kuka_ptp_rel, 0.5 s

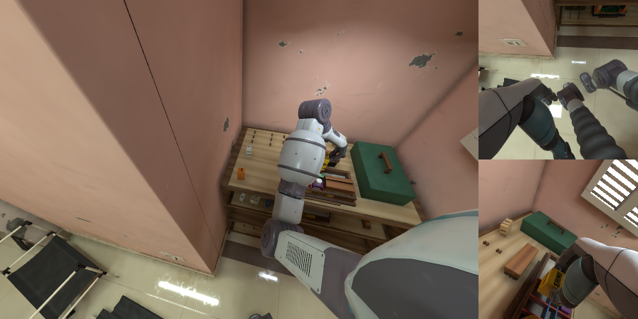R joints 44 -2 33 110 -60 -115 60, 513 -562 923, 2 0 -100, -56 -83 -1, 36, tips 21 28 153, 33 84 155, 9 84 154. L joints -23 15 -15 133 7 -101 24, 74 144 673, -78 -5 -63, -63 -3 78, 119, tips 21 14 152, 30 -130 154, 6 -130 154. Torso joints 509. Base. Camera 169 -27 1477, 62 -24 -75, -36 -93 0

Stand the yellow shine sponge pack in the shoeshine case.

R: PTP_REL {A1 -0.29, A2 -0.12, A3 -0.07, A4 0.05, A5 -0.02, A6 0.36, A7 0.45}
R: GRIP(21.1)
L: PTP_REL {A1 0.01, A2 0.02, A3 0.05, A4 -0.02, A5 0.07, A6 0.01, A7 -0.03}
